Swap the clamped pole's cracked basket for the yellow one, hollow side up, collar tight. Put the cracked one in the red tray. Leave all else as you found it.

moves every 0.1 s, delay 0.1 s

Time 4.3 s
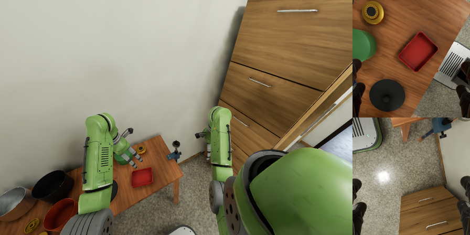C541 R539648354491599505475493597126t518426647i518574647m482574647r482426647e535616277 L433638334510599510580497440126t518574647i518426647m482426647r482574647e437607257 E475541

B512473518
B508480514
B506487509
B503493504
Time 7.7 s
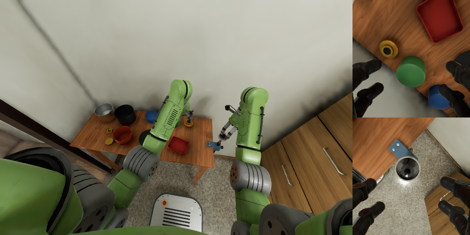C552 R573644342500600500582500557081t518448647i518545647m482545647r482455647e555609272 L503637361504597524411514456083t518552647i518453647m482453647r482547647e466605283 E509552

Rt500509500i500488500m500488500r500512500 L504503506509547516500t500483499i500531495m500531495r500469495
Rt500509500i500488500m500488500r500512500 L504504505509546517500t500498500i500500499m500500499r500500499
Rt500509500i500493500m500493500r500507500 L505504505510545518500t500499499i500492500m500492500r500508500
Rt500512499i500494499m500494499r500506499 L506503506510545519500t500505500
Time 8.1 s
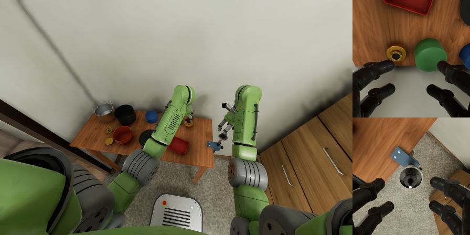C552 R570644344500600499585501552056t518459647i518531647m482531647r482469647e554609274 L505639364502594535404492526053t518540647i518471645m482471645r482529645e465606280 E509552

R499499499t500512499i500496499m500496499r500504499 L505503506510545520500
R499499499t500504499i500492498m500492498r500508498 L506504505509544521500
Rt500517494i500471489m500471489r500529489 L507504504510543523500
Rt500503501i500500501m500500501r500500501 L508504504510543524500
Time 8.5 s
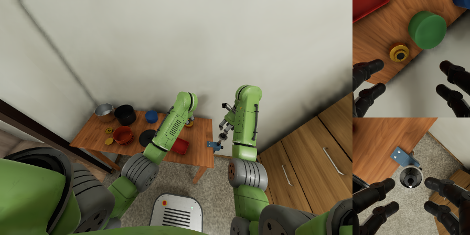C552 R570644344500600500585501552037t518472646i518525646m482525646r482475646e554609274 L508641368502588547448461576074t518545647i518456646m482456646r482544646e465608277 E509552

Rt500512497i500488496m500488496r500512496 L508504503510542524500
Rt500495503i500515505m500515505r500485505 L508504502511542525500
L508504502511541526500
L509504501512540527500
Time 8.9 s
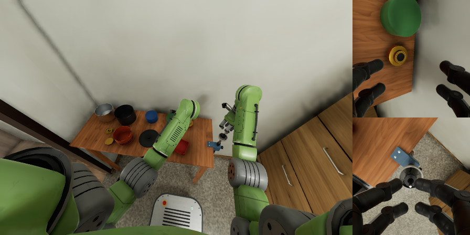C552 R570644344500600500585501552015t518482644i518513643m482513643r482487643e554609274 L512643370505581558520442579074t518545647i518455646m482455646r482545646e463610273 E509552

Ri500505501m500505501r500495501 L511504500512540528500
L511504500513539529500
L511504501514537530500
L510504500514535530500
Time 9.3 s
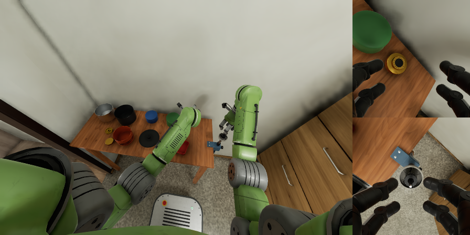C552 R570644344500600500585501552033t518476647i518524647m482524647r482476647e554609274 L517645371510573568581454537074t518545647i518455646m482455646r482545646e462612269 E509552

L510504500514533529500
L508503499512526524500
L505502499509517517500
L502501499505509509500
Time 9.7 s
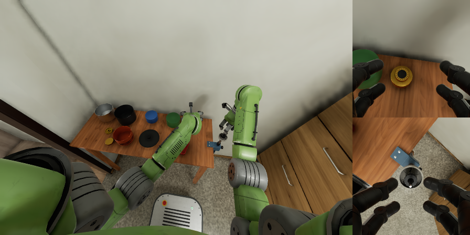C552 R570644344500600500585501552033t518475647i518524647m482524647r482476647e554609274 L522646371516564576599492487074t518545647i518455646m482455646r482545646e460613266 E509552

hold
hold
Le502512503
hold
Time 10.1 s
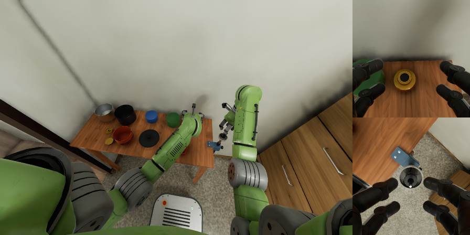C552 R570644344500600500585501552033t518475647i518524647m482524647r482476647e554609274 L522647371517561577598500478074t518545647i518455646m482455646r482545646e460613266 E509552

hold
L499499499
hold
R499499498
L498498498
hold
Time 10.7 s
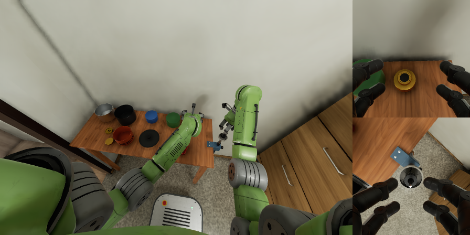C552 R570644344500600500585500552033t518475647i518524647m482524647r482476647e554609274 L522647372517561577598500479074t518545647i518455646m482455646r482545646e460615266 E509552

R499499499 L499499499
hold
R499499499
R499504498t500501500i500498500m500498500r500502500
R500514497t500513496i500482494m500482494r500518494
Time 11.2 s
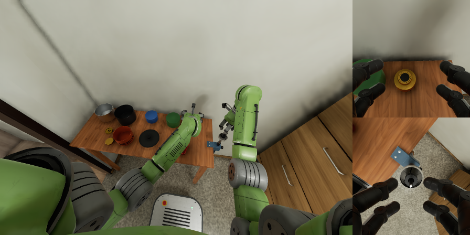C552 R570644344500600500585500552033t518475647i518524647m482524647r482476647e554609274 L522647371517561577598500479074t518545647i518455646m482455646r482545646e460615266 E509552

R501521496t500502500i500498500m500498500r500502500
R501524496t500511497i500485495m500485495r500515495
R500523497t500496502i500507503m500507503r500493503
R499520498i500506502m500506502r500494502
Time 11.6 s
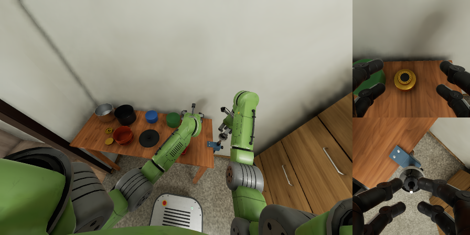C552 R570652343500600499585501552017t518482645i518515645m482515645r482485645e554616273 L522646371517561577598500479074t518545647i518455646m482455646r482545646e460615266 E509552

R500516499
R500515499e499508498
R499511499
hold
